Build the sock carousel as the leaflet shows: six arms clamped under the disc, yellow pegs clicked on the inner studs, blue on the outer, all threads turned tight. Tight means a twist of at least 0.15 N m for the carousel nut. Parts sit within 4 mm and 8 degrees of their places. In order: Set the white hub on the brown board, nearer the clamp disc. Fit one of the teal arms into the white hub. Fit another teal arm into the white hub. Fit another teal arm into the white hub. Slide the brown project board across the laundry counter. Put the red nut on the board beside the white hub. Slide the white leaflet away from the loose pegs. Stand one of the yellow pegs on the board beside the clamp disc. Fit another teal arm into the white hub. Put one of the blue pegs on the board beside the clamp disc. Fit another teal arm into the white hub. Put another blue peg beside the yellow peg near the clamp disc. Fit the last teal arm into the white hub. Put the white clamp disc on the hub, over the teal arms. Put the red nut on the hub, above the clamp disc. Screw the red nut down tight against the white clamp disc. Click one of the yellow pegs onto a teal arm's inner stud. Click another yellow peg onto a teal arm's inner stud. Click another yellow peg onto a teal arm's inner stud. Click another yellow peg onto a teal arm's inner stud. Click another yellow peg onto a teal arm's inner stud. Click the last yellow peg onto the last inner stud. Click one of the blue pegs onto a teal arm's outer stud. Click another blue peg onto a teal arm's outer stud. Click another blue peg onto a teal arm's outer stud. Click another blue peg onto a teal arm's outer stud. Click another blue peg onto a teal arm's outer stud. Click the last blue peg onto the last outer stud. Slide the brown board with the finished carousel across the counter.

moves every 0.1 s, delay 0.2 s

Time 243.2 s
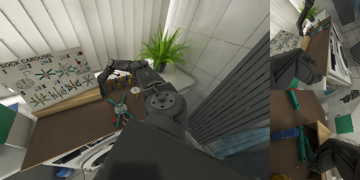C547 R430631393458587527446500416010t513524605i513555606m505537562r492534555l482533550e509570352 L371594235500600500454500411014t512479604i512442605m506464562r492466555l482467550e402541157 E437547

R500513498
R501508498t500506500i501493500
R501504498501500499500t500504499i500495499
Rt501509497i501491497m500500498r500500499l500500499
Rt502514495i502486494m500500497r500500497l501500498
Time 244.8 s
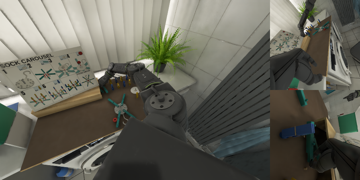C547 R430638393458587528446501416000t512532603i515547604m506537555r492533549l482533545e506573351 L371594236500600500454501411014t512479604i512442605m506464562r492466555l482467550e402541157 E437547

R502464498i499499500m500501499r500501499l500501499
R505464496t499497502i498506503m500499509r500499508l500499506
R509472494t500500502i499502502
R509483494i500499501
Rt500504500i501496500
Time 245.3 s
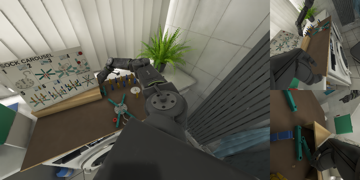C547 R431626393459587528446501416000t513533603i514545604m506537555r492534549l482534545e512566354 L371594235500600500454501411014t512479604i512442605m506464562r492466555l482467550e402541157 E437547

Rt500502500
Rt500507498i501494498r500501499
Rt501513495i502488495m500500498r500500497l501500498
R500503499500501500500i502488495m500500497r500500498
R499517499500505500500t501504498i500496498m500500499l500500499
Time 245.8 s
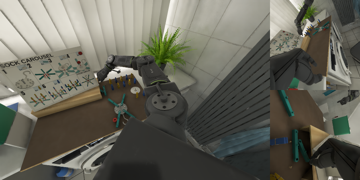C547 R433622392458587528446501416000t512535605i514544605m506536562r492534555l482533550e516564354 L371594235500600500454500411014t512479604i512442605m506464562r492466555l482467550e402541157 E437547

R498527500500508501500t501491500i499509500m500500501r500500501l500500501
R498524499t500484500i498515500m500500503r500500502
R499513499500504500500l500500502
Rt500491500
hold
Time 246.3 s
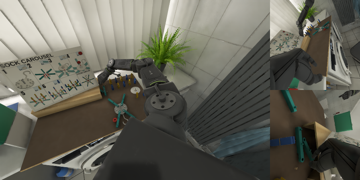C547 R432629392460587530440500420007t512526604i514554605m506536562r492533555l482533549e515567354 L371594235500600500454500411014t512479604i512442605m506464562r492466555l482467550e402541157 E437547

R501499499
hold
R501505499
R501513499500500501500t500501500
R501520499
R501522499t500500501
